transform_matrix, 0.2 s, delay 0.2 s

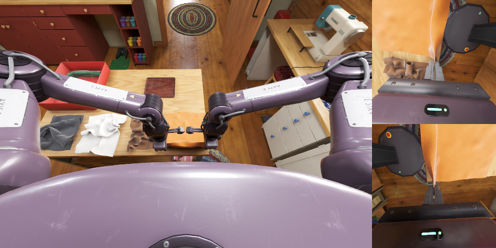R 319 -101 134, 6 0 -100, 100 3 6, 3. L 313 107 133, 5 1 -100, -100 -4 -5, 3. Base. Head 0 63. Camera 97 0 749, 46 0 -89, 0 -100 0
right matrix: -0.029 0.998 0.056 0.319 1.000 0.029 0.001 -0.101 0.000 0.056 -0.998 0.134; gripper: 0.003
left matrix: 0.041 -0.998 0.055 0.313 -0.999 -0.040 0.008 0.107 -0.006 -0.055 -0.998 0.133; gripper: 0.003
base: 0.000 0.000 0.000
head: -0.001 1.099

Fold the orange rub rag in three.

right matrix: -0.030 1.000 -0.006 0.327 1.000 0.030 0.000 -0.105 0.000 -0.006 -1.000 0.094
left matrix: 0.040 -0.999 0.002 0.322 -0.999 -0.040 0.000 0.103 0.000 -0.002 -1.000 0.095
head: 0.000 1.099
